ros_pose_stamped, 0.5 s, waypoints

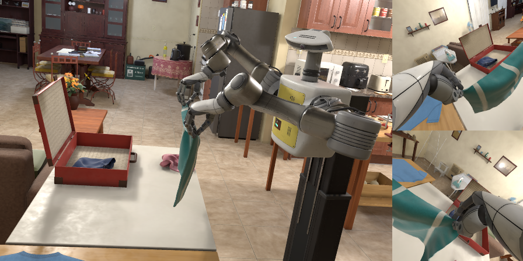R 488 -225 402, 14 5 -99, 99 4 14, 1, tips 18 46 131, 25 63 135, 7 64 135, -11 59 131. L 531 181 402, 3 -29 -96, -92 36 -14, 0, tips 18 -48 133, 25 -62 136, 6 -57 133, -11 -55 131. Base. Camera 831 1331 762, -24 -93 -29, -97 21 11
right_pose: {position: {x: 0.4884, y: -0.2246, z: 0.4024}, orientation: {x: 0.690, y: 0.720, z: 0.066, w: 0.032}}
right_gripper: {position: 0.0008}
right_thumb: {thumb_x: 0.0181, thumb_y: 0.0460, thumb_z: 0.1312}
right_index: {index_x: 0.0252, index_y: 0.0625, index_z: 0.1348}
right_middle: {middle_x: 0.0070, middle_y: 0.0636, middle_z: 0.1346}
right_ring: {ring_x: -0.0110, ring_y: 0.0592, ring_z: 0.1311}
left_pose: {position: {x: 0.5314, y: 0.1808, z: 0.4015}, orientation: {x: 0.549, y: -0.823, z: 0.131, w: 0.070}}
left_gripper: {position: 0.0000}
left_thumb: {thumb_x: 0.0182, thumb_y: -0.0476, thumb_z: 0.1326}
left_index: {index_x: 0.0249, index_y: -0.0619, index_z: 0.1355}
left_middle: {middle_x: 0.0065, middle_y: -0.0572, middle_z: 0.1331}
left_ring: {ring_x: -0.0111, ring_y: -0.0554, ring_z: 0.1313}
base: {forward: 0.0000, left: 0.0000, turn_left: 0.000}

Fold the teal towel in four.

right_pose: {position: {x: 0.4867, y: -0.2246, z: 0.4032}, orientation: {x: 0.690, y: 0.720, z: 0.066, w: 0.033}}
right_gripper: {position: 0.0000}
right_thumb: {thumb_x: 0.0181, thumb_y: 0.0541, thumb_z: 0.1283}
right_index: {index_x: 0.0239, index_y: 0.0550, index_z: 0.1320}
right_middle: {middle_x: 0.0067, middle_y: 0.0592, middle_z: 0.1327}
left_pose: {position: {x: 0.5298, y: 0.1808, z: 0.4024}, orientation: {x: 0.549, y: -0.823, z: 0.132, w: 0.070}}
left_gripper: {position: 0.0001}
left_thumb: {thumb_x: 0.0192, thumb_y: -0.0596, thumb_z: 0.1276}
left_index: {index_x: 0.0229, index_y: -0.0510, index_z: 0.1315}
left_middle: {middle_x: 0.0065, middle_y: -0.0566, middle_z: 0.1328}
left_ring: {ring_x: -0.0112, ring_y: -0.0560, ring_z: 0.1313}
base: {forward: 0.0002, left: 0.0000, turn_left: 0.000}
